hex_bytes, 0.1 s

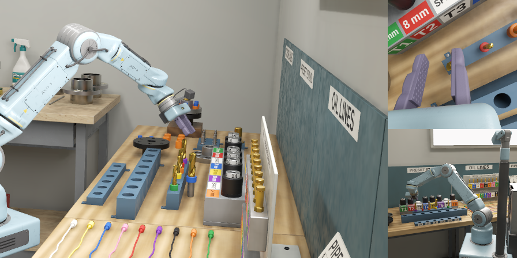R 1 410 1984, 60 75 -26, -40 1 -92, 30. Base. Camera 563, 1 20 98, 100 -6 0

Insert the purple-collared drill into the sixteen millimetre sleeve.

7E38297EB7DE7FB81494C800800800
